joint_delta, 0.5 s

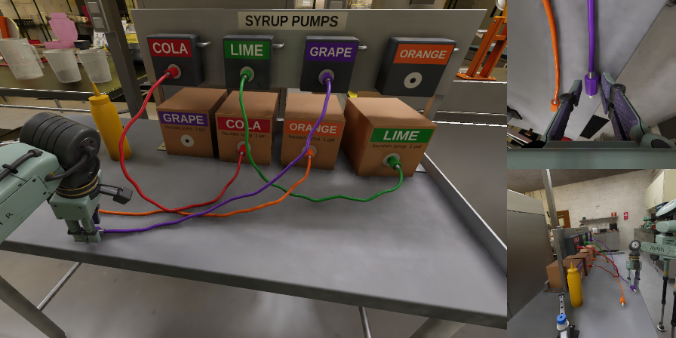R joints -114 101 72 111 -87 -98 -110, 481 449 37, 8 34 -94, -91 -35 -20, 32. Torso joints 599. Camera 241 22 429, 79 20 -57, 25 -97 0

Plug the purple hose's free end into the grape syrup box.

R502493509504510506494500
